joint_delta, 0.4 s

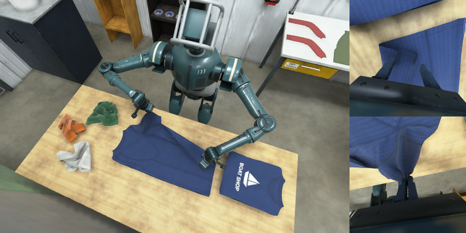R joints 79 60 -82 128 -84 97 70, 308 -215 962, -21 0 -98, -1 -100 0, 4. L joints 80 46 -97 93 83 -77 -70, 485 235 867, 0 -1 -100, 89 -46 0, 68. Torso joints 410. Base. Camera 765 163 1936, -43 -18 -88, -34 94 -3

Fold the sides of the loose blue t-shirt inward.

R500500500500500500500501 L478494495487484522497500 B500500500
